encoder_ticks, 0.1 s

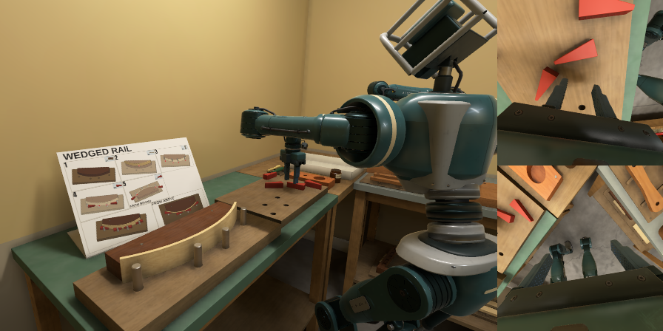R joints 107 42 -89 113 -73 97 -108, 391 -143 251, 0 0 -100, 0 -100 0, 110. L joints 90 39 -99 97 89 -81 -20, 477 170 87, -1 0 -100, -98 -21 1, 46. Torso joints 332. Base. Camera -487 716 437, 91 -33 -26, -34 -94 2
3265,2525,1040,3337,1214,3147,825,110,3067,2495,924,3147,3062,1126,1815,46,332,0,0,2048

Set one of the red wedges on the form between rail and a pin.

3265,2525,1040,3337,1214,3147,825,110,3067,2495,924,3148,3062,1126,1816,46,332,0,0,2048
